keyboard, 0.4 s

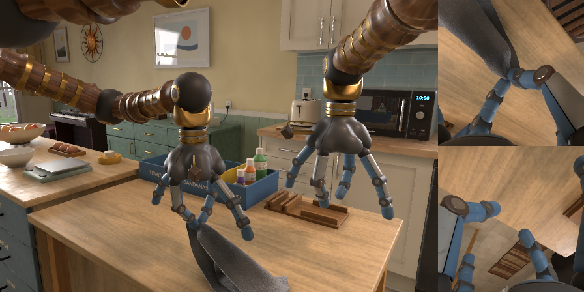R 254 268 665, 0 100 0, 74 0 68, 47, tips 0 -35 179, 116 0 177, 0 32 178, -116 0 177. L -51 321 649, 2 100 -1, -64 1 -77, 2, tips 0 7 176, 139 0 161, 0 -15 177, -139 0 161. Base. Camera 437, 0 23 97, 100 0 0

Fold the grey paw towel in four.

L> a15 r10 w18 e2 x2
